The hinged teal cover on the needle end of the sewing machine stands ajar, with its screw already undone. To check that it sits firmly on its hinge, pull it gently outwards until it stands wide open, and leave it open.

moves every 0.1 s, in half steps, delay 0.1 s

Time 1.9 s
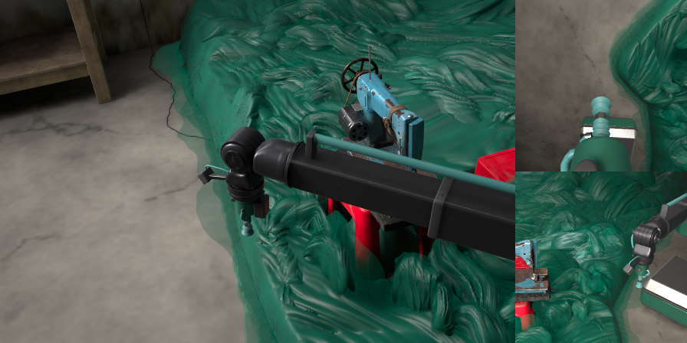C535 R470709494490600499531504595040e497663483

hold
R507502505498498502500
R518504514497496504500
R539510533494494513500
R560518553489490520500
R571522563487488526500
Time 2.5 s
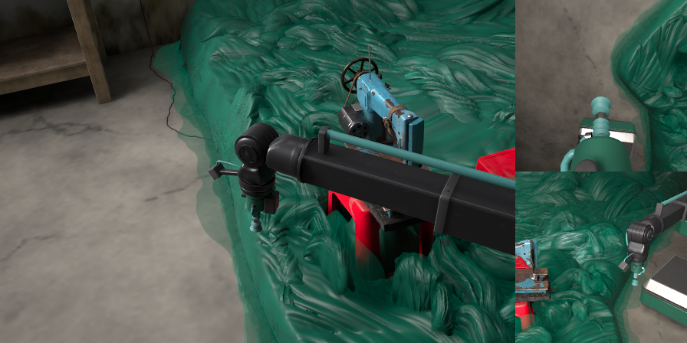C535 R477711501482598493526512596040e507666491

R576524567490488528500
R578524566490490530500
R578522566492492529500
R578524568494494529500
R578524570496496531500
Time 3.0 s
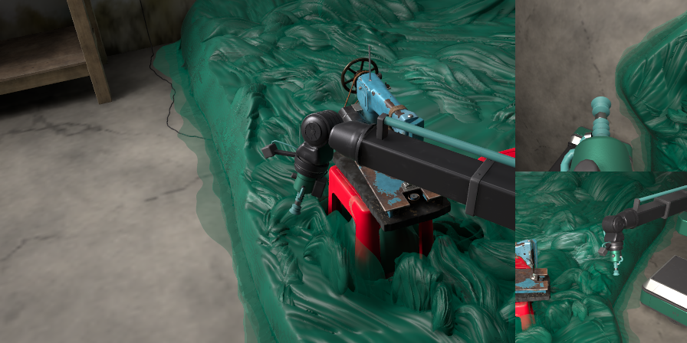C535 R498718518458589483513525596040e537676511

R578524570498498531500
R580524568500500530500
R578524566502502530500
R576522568504502530500
R578524570506504531500
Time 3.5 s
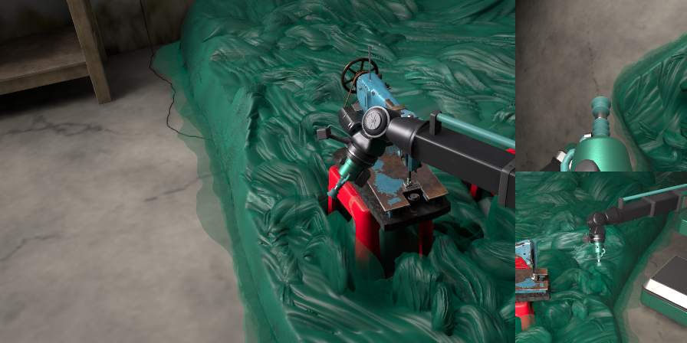C535 R518724537435574483505527596040e566688526

R576524568508506529500
R578526568510508529500
R574524569510510529500
R576524570512512529500
R574522569514514526500
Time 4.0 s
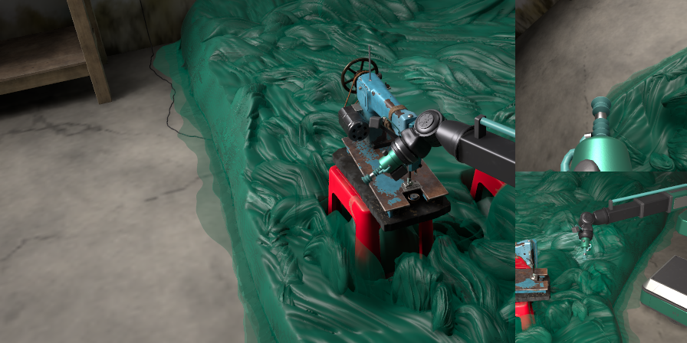C535 R538730555417555494506520598040e591701536

R572524567515516524500
R570522567515518524500
R572522569517518524500
R570522567517520522500
R565522566519522520500
